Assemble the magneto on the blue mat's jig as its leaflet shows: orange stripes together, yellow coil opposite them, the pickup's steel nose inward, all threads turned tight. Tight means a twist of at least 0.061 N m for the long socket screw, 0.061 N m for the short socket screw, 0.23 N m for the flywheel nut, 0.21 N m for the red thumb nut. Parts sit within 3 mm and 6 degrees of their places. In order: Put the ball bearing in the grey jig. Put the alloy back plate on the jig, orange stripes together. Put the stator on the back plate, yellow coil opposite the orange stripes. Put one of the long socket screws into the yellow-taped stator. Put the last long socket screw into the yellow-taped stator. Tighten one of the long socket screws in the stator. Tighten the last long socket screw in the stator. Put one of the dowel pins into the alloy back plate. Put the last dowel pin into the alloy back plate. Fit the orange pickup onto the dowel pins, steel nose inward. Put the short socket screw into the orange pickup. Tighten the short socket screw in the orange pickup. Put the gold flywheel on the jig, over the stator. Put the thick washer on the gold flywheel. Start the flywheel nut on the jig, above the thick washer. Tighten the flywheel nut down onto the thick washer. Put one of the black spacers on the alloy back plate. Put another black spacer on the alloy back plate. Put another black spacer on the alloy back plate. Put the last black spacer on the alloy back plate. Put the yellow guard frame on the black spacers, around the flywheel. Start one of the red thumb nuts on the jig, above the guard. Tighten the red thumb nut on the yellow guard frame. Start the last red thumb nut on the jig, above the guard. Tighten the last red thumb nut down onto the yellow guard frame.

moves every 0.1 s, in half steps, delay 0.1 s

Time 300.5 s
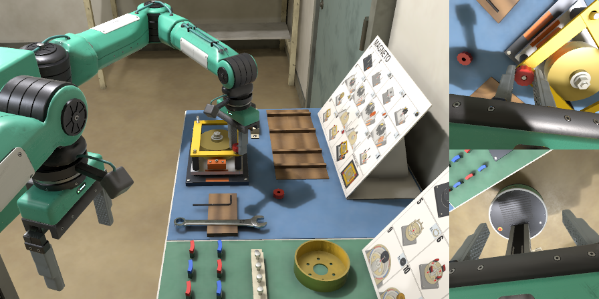C534 R449615355499600500469500405110e414575271 L505664486500600500448500586027e448604559

L498500499498614499500
L498500499498614499500
L498500499500562500510
L498500499500470500506
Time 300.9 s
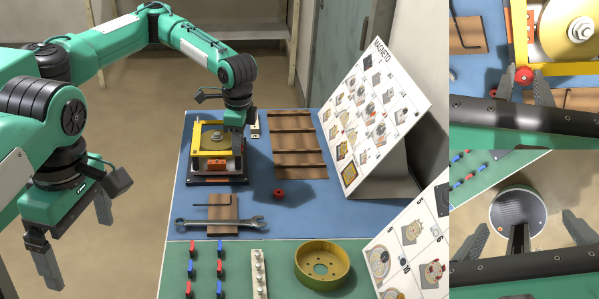C534 R449615355499600500469500405110e413575271 L505664486500600500528500596036e448604559

L498498499498406499500e502494501
L496496499498388499500
L497496498500386500500
L498498499500386500500
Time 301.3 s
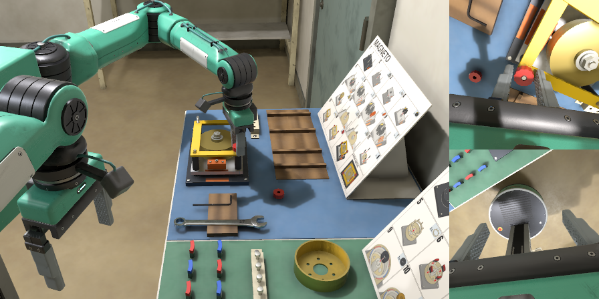C534 R449615355499600500469500405110e414575271 L505664486500600500452500588033e448604559

L498498499500386500500
L498498499500386500500
L498498499500386500500
L498498499500386500500
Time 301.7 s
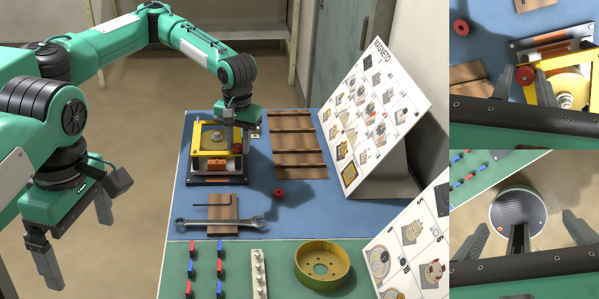C534 R449615355499600500469500405110e414575271 L505664486500600500405500530033e448604559

L497498498500386500500e506496499
L496498499500386500500
L497496501500386500500
L498498499499386502500
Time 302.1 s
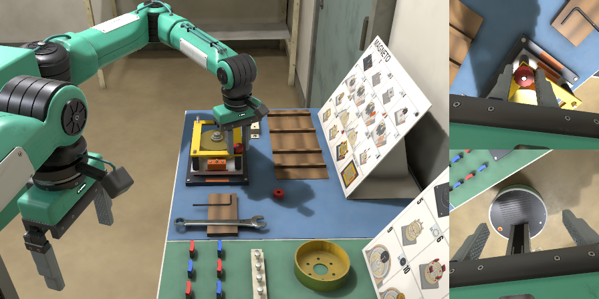C534 R449615355499600500469500405110e414575271 L505664487500600500416500446033e448604559

L498498499500386500500
L498498499500386500500
L497498498500386500500
L497498498500386500500
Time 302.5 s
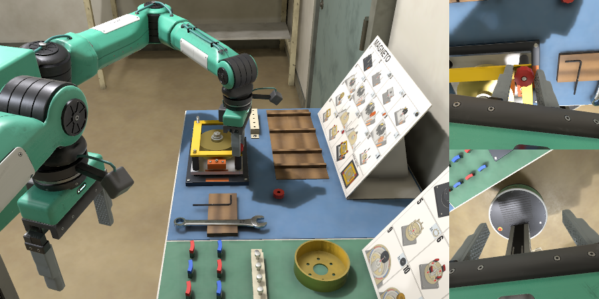C534 R449615355499600500469500405110e414575271 L505664486500600500487500401033e448604559

Re500504500 L498498499500386500500e503494499
L497496501498386499500
L497496501498386499500
L497498498500386500500
